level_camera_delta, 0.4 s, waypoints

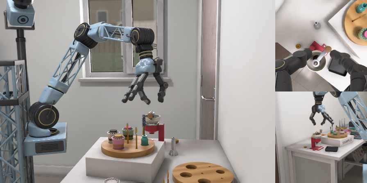R 67 192 1175, 16 96 -24, -87 3 -49, 41, tips 0 -33 176, 30 125 157, 0 31 178, -30 125 157. Camera 417, 0 14 99, 100 1 0

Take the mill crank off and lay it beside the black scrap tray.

R481522486496518500499t500501500i500499500m500500500r500500500
